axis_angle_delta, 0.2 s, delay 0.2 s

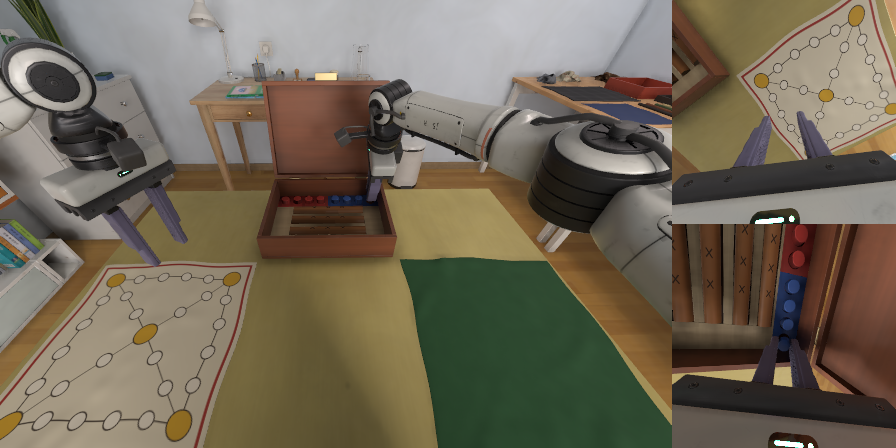R 705 -93 51, 32 1 -95, 95 1 32, 20. L 451 293 113, 1 0 -100, -91 41 -1, 45. Base. Head 0 42. Camera 154 0 432, 74 0 -67, 0 -100 0

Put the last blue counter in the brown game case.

right position: 0.5 -0.1 -1.2; rotation: -0.37 -0.93 0.08 0.1; gripper: 0.0
left position: -0.2 0.2 -0.1; rotation: 0.13 0.83 -0.55 0.4; gripper: 4.6
base: 0.0 0.0 0.0
